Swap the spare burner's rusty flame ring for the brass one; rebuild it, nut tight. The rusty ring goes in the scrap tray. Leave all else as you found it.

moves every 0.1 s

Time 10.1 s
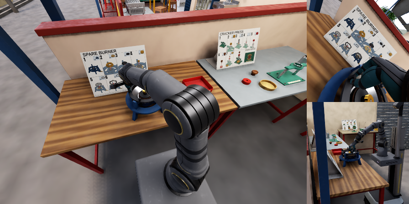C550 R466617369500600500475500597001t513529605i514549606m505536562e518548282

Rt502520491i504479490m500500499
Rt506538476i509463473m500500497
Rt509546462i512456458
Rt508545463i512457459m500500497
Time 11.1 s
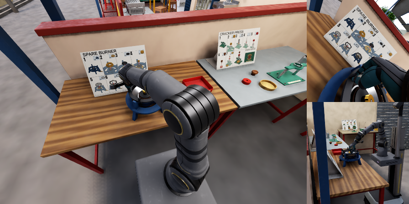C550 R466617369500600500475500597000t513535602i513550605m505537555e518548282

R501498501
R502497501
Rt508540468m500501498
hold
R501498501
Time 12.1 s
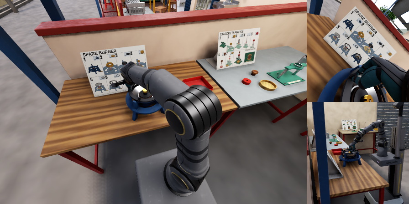C550 R467615369496600499475500597000t514535602i513550605m506538553e519547282

R510475503496500515500
R513470504495500518500
R517467505494500521500
R520465506494500523500
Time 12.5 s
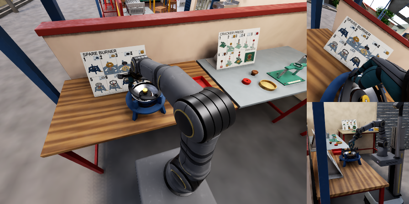C550 R470607370477597494475500597000t514535602i513550605m506538553e524546280

R523464507493500525500
R526464508493500525500
R528465509493500525500
R530466509494500525500
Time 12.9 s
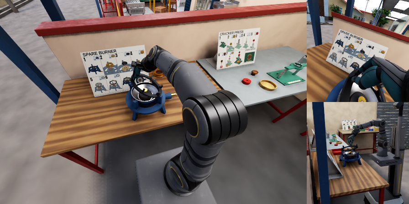C550 R476596372453587487475501597000t514535602i513550605m506538553e527546278

R533468510494500526500
R535470510494500526500t507539469i513453457
R536473511494500526500
R538475511494500525500
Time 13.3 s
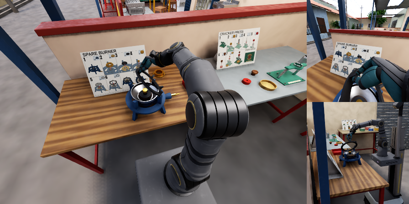C550 R486587374431570482475500597000t513536602i513551605m506538553e528546279

R539477511494500525500
R540480511494500525500
R540484511494499525500t508538470i513452456
R539487510495499522500
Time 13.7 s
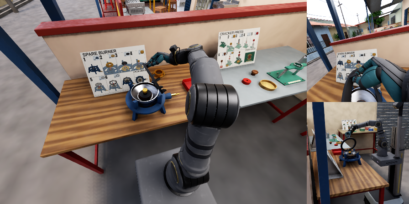C550 R497581377415549478475500597000t512537602i513552605m506538553e529547286

R536489509496500518500
R530488507497500512500
R525484506498500507500t509536472i514451455
R517475504
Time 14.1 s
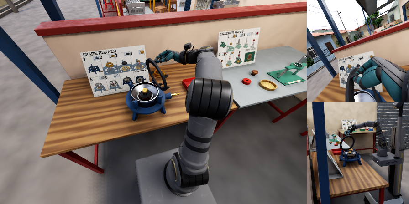C550 R506577379410536476475500597000t510538601i513552605m506538552e531549292

R510467502
R504467500
R501472499t512534474i514450454
R501481500
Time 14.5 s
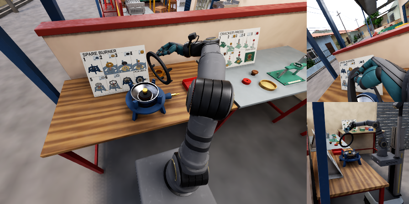C550 R508568380410536476475501597000t509539601i513553605m506538552e531549292

hold
hold
hold
hold
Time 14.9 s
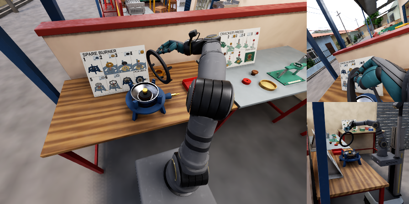C550 R508567380410536476475501597000t509539601i513553605m506538552e531549292

hold
R500498499 B502506500
B507515500
B512526499
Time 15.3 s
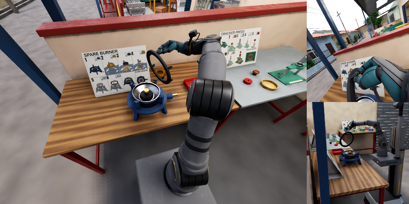C550 R508567380410536476475500597000t510539601i513553605m506538552e532549292

R497499501t512534474i515450453 B516536499
B520545499
B523552499
R499499500501500500500 B526557499
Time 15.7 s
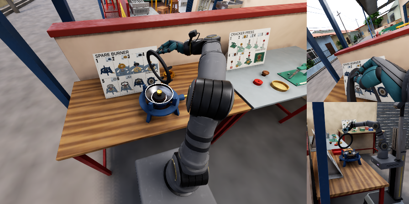C550 R508567380410536476475501597000t510539601i513553605m506538552e534549291

R499498500t513533475 B527560498
B528561498
B527561499
R501498500 B525558499
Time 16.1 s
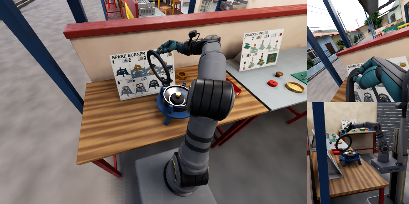C550 R508567380410536476475500597000t511538601i513553605m506538552e535549291

B523552499
B520544499
B516536499
B512526499
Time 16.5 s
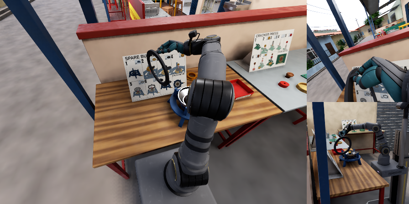C550 R508567380410536476475500597000t512538601i513553605m506538552e534549292

B507515499
hold
hold
hold
